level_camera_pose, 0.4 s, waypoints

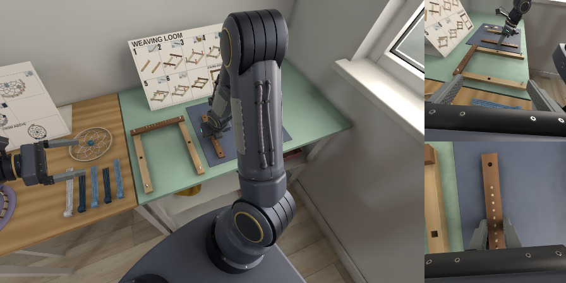R 1 682 497, -12 94 33, 94 0 33, 26. L -404 518 294, 79 41 46, 50 0 -87, 110. Base. Head -35 56. Camera 703, 0 83 56, 100 0 0
R500671374488594533594500533026 L399629324579541546550500413110 B500500500 E500500

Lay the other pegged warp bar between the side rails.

R500669374488594533594500533000
